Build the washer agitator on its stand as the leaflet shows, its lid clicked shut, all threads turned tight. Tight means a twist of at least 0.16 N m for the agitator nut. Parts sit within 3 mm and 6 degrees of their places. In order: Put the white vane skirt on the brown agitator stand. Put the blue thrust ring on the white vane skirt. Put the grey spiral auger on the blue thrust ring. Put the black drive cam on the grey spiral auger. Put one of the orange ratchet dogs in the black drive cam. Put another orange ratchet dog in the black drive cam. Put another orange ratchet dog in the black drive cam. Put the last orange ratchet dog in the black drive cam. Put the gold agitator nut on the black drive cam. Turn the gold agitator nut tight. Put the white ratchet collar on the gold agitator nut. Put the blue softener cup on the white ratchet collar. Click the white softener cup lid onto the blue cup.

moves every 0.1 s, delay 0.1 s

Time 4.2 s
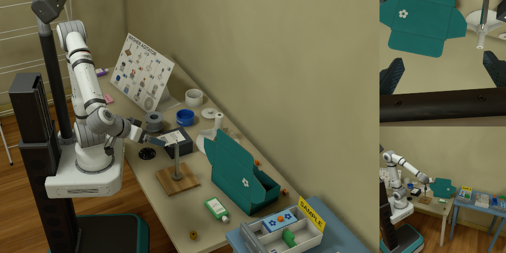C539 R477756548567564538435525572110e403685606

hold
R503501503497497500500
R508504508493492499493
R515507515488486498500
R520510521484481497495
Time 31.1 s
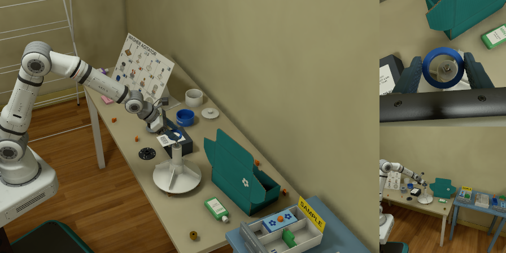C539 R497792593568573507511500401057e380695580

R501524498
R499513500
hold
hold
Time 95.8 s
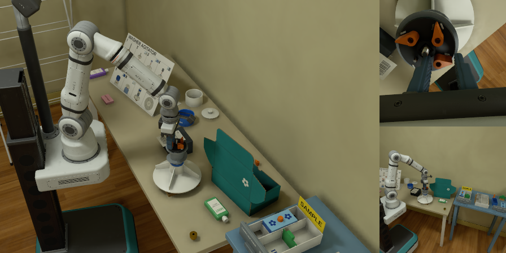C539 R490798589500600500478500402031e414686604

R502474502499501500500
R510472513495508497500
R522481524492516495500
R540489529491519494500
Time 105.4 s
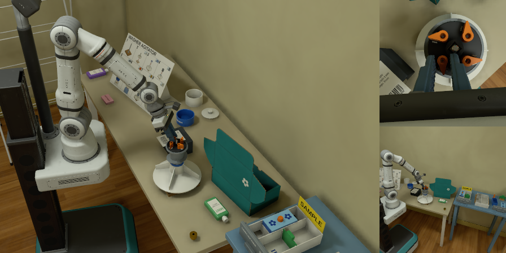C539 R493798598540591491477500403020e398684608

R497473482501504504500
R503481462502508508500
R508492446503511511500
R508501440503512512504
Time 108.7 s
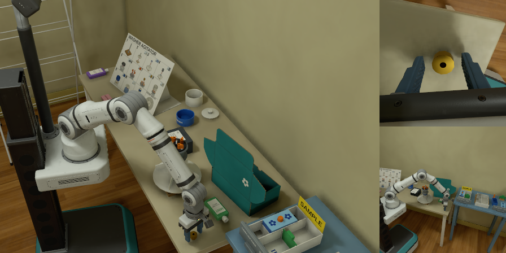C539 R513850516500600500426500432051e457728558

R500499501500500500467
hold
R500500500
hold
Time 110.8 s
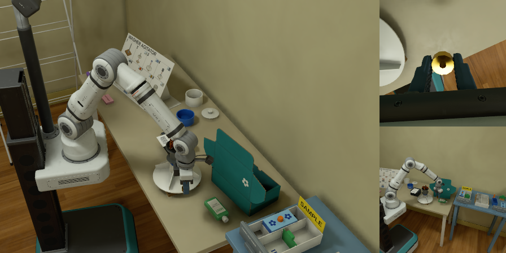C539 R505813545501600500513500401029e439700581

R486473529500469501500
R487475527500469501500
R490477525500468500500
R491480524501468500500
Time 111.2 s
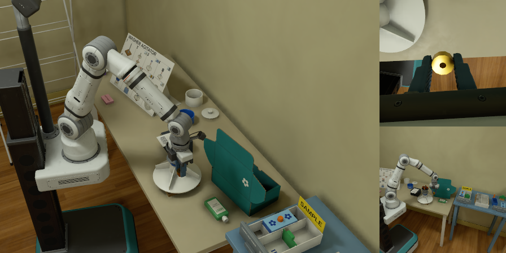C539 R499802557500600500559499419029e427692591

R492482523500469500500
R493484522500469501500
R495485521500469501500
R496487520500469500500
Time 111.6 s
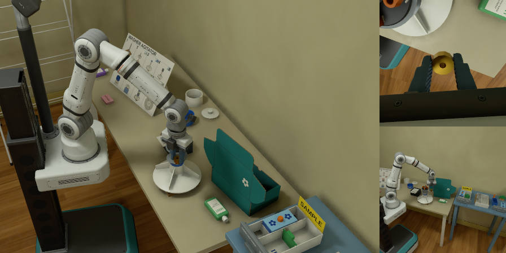C539 R497796565500600500585500448029e422689595

R497488520500469500500
R498489519500469500500
R499490519500469500500
R499492518500469500500
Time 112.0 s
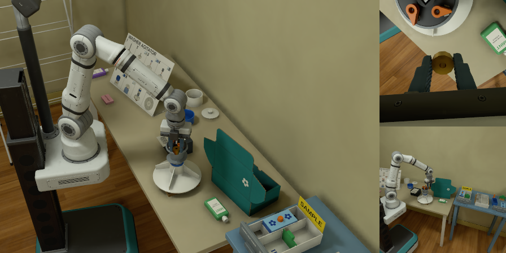C539 R496791573500600500599500489029e418687599

R499492518500469500500
R500493517500469500500
R500493517500469500500
R500493517500469500500
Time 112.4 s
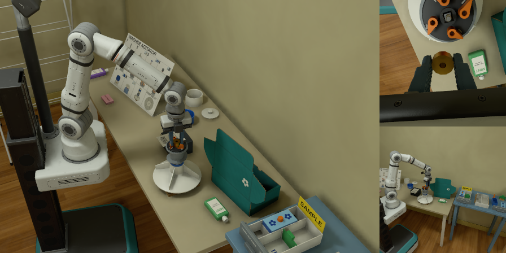C539 R496788581500600500594500533029e415686602

R500493517501469500500
R500494517501469500500
R499494517500469500500
R499496515500472500500
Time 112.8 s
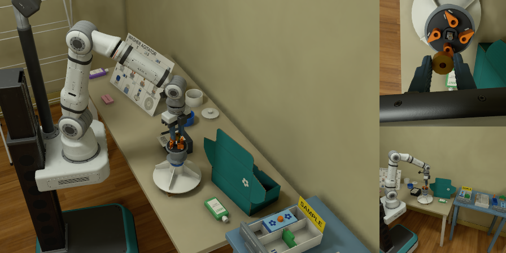C539 R496785589500600500567500574029e412686604

R499500513500476500500
R499508509500483500500
R499513506500489500500
R500510502
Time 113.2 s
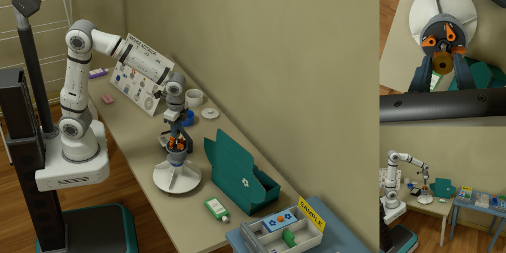C539 R495787593500600500547500588029e412686605

hold
R500500500500500500500
hold
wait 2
R500501500
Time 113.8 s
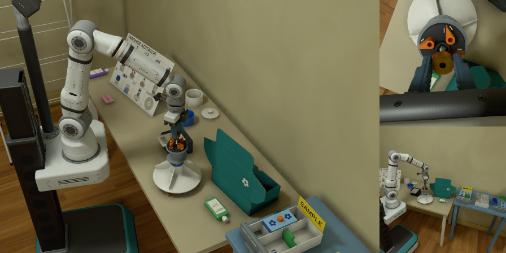C539 R495789593500600500544500590029e413686605

R499503500
R499505500
R499506500
R500506500
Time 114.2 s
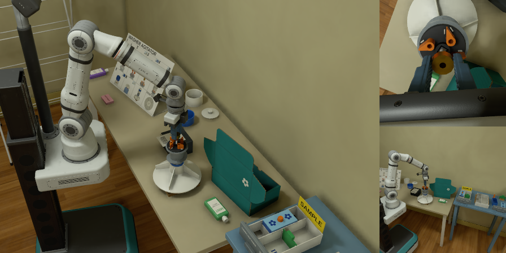C539 R495790593500600500545500590029e413686605

R500506500
R500505500
R500505500
R500506500
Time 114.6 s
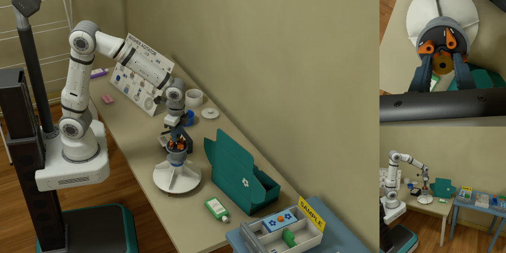C539 R495793593500600500545500590029e415686605

R499506500
hold
R500500500
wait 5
R500500500500525500500
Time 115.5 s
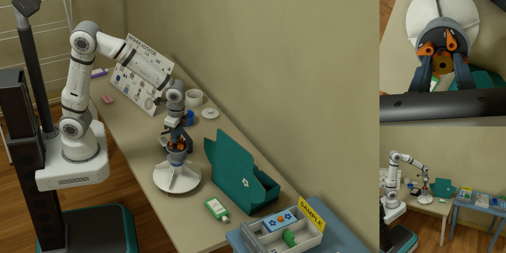C539 R495794593500600500545500590029e415687605

R500500500500549500500
R500500500500562500500
R500499500501563500500
R500499500501564500500
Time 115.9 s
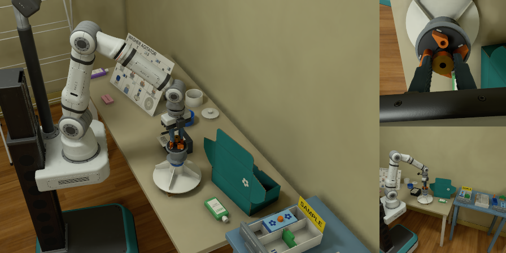C539 R495794593500600500594500534029e415687605

R500499500501564500500
R499499500500563500500
R499499499500563500500
R499499500501564500500
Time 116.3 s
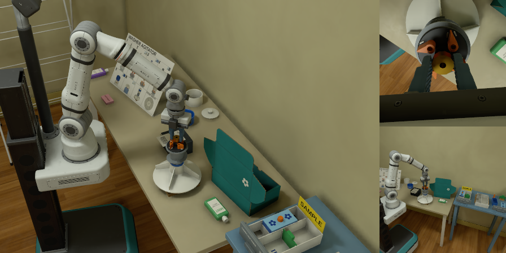C539 R495794593500600500586500448029e415687605

R499499500501564500500
R499499500501564501500
R499499500500563501500
R498499500501563501500
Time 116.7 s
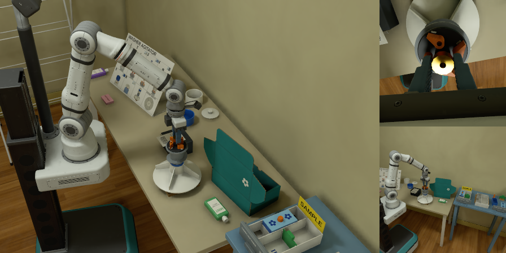C539 R496794593500600500524500403029e416687605

R498499500501564500500
R498499500501564500500
R498499501501563501500
R499499501501563501500
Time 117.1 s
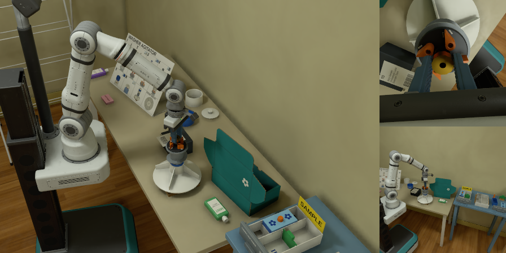C539 R496794593500600500440500420029e415687605

R499499501501564500500
R499499501501564500500
R499499501501564500500
R499499501501563500500
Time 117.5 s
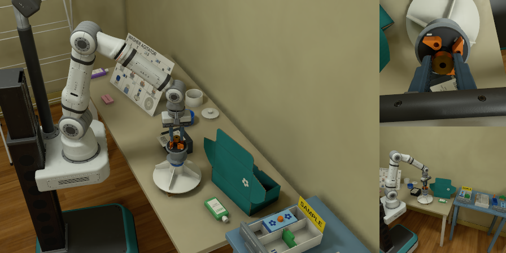C539 R495794593500600500400500508029e416687605

R499499501501563500500
R499499501501564500500
R500499501500564500500
R500499501500564500500
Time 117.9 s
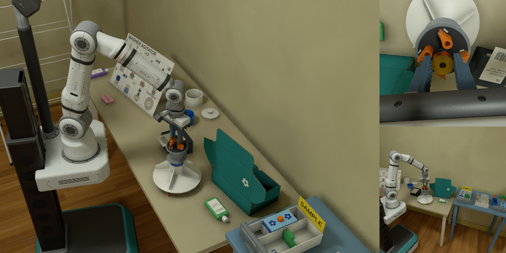C539 R495794593500600500443500582029e416687605

R500499501501559500500
R500499501501539500500
hold
R500499500500503500500
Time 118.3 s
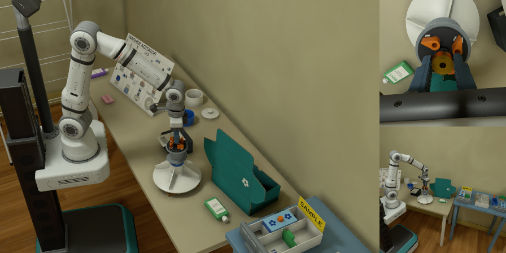C539 R495794593500600500496500600029e416687605

hold
hold
R500499500500500500510
hold
hold
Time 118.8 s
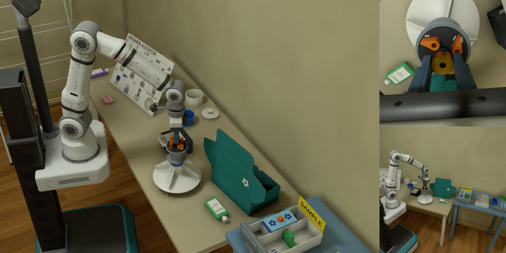C539 R495794593500600500497500600034e416687605

hold
R500500500501496500500
R500499500500475500500
R500499500500453500500
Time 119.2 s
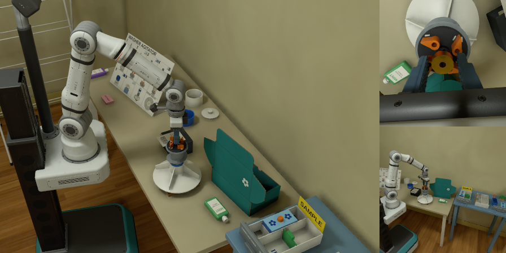C539 R495794593500600501492499600039e416687605

R500499501500440500500
R499499500500437500500
R499499500500437500500
R500500500500437500500
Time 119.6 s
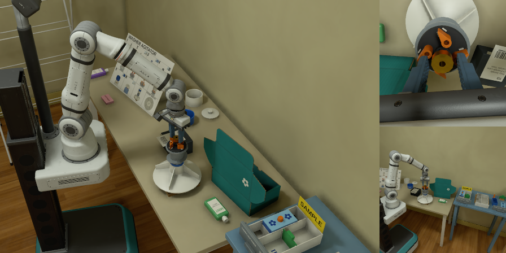C539 R495794593500600500415500552039e415686605

R500500500500437500500
R500500500500437500500
R500500500500437500500
R500500500500437500500
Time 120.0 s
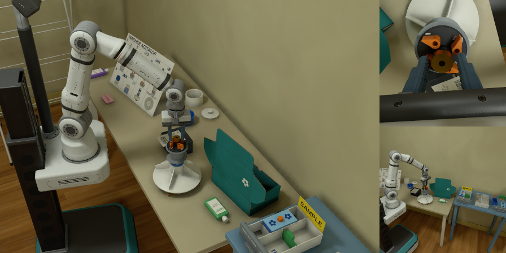C539 R495794593500600500402500478039e415687605

R500500500500437500500
R499499500500437500500
R500500500500436500500
R500500500500436500500
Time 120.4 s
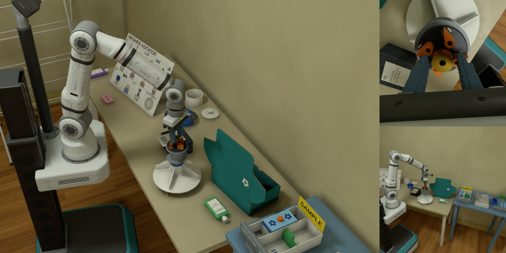C539 R495794593500600500455500411039e415687605

R500500500500437500500
R500499500500437500500
R500500500500437500500
R500500500500437500500
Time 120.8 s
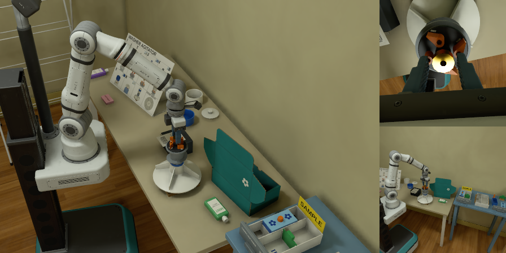C539 R495794593499600500551501414039e416687605

R500500500500437499500
R500500500500437499500
R500500500500437500500
R500500500500437500500
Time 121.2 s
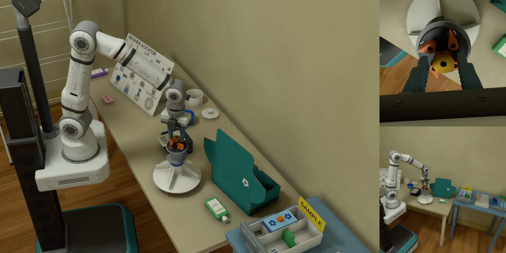C539 R495794593500600500599500485039e415687605

R500500500500437500500
R499499499500437500500
R500499500500437500500
R500500500500441499479
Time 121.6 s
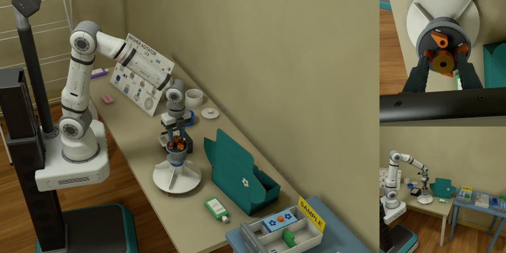C539 R495794593499600500574500567039e416687605

R500500500500461499500
R500500500500484500500
hold
R500500500
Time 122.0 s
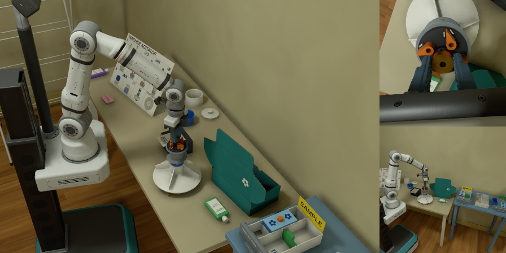C539 R495794593499600500547500588029e415687605

hold
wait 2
R500500500500525500500
R500500500500549500500
R500500500500562500500
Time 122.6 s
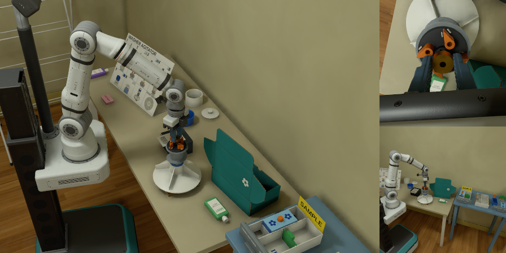C539 R495794593500600501573500569029e415687605

R500500500500563500500
R500500499500563500500
R500500499500563500500
R499500499500563500500
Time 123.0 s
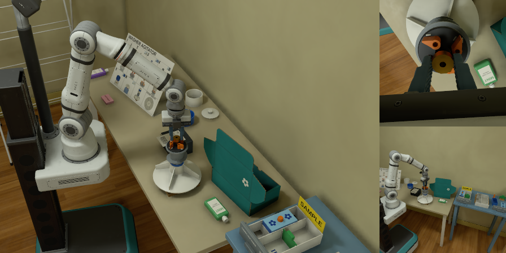C539 R495794593500600500600500499029e415686605

R499500499500564500500
R499500499500564501500
R499500499501563501500
R499500500501563500500
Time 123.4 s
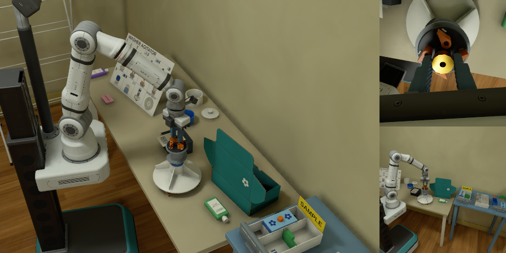C539 R496794593500600500562500421029e415687605

R498500500500563500500
R498500500500563501500
R498500500501563501500
R498500500501564501500
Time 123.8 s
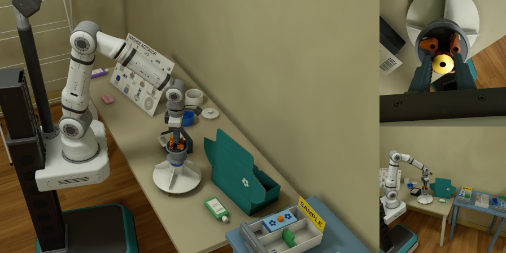C539 R496794593500600500479500402029e415686605

R498500501501564501500
R498500501501563500500
R499500501501563500500
R499500501501563500500
